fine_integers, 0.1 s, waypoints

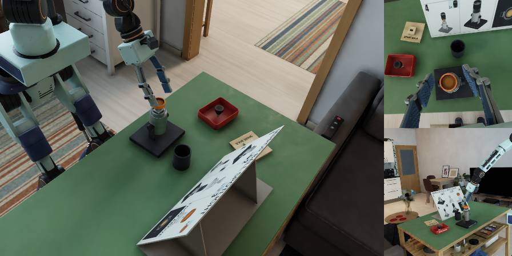R 493 102 972, 49 7 -87, 15 -99 1, 66. Base. Camera 1016 -513 1670, -37 58 -72, 79 61 9
49331,10178,97187,-30031,-2342,-7875,6629,0,0,0

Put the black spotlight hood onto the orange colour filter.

54480,8356,96154,-30811,-1811,-4740,7829,29,4,-4
